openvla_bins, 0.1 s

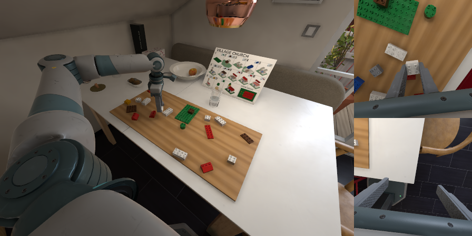R 471 170 177, 0 73 69, 78 43 -45, 128. L -100 -58 770, -1 73 68, -7 68 -73, 31. Base. Head 38 43. Camera 576, 0 -73 -69

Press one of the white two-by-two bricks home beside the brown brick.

128 128 128 128 128 128 255 145 123 133 128 138 137 0 128 128 128 128 128
